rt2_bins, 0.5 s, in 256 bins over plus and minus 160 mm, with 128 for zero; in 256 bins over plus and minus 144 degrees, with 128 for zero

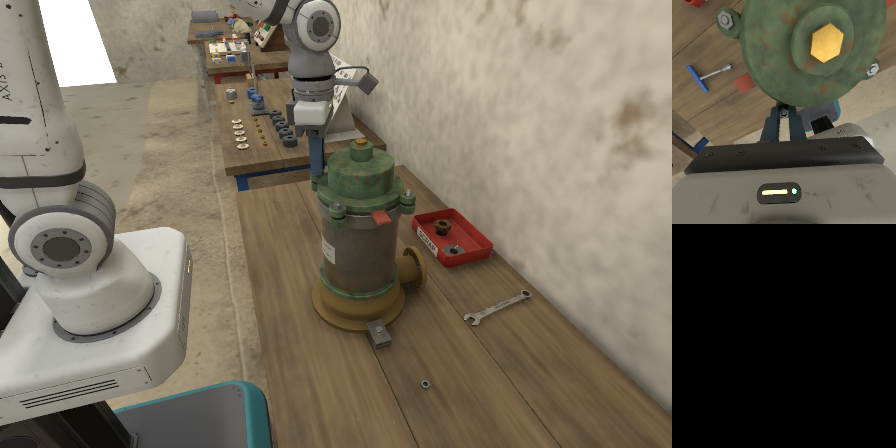R 449 64 296, 0 1 -100, -38 -93 0, 12. Base. Camera 328 -515 582, 21 79 -58, 96 -26 -2

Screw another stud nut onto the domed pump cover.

0 128 128 128 128 128 72 255 128 128 128
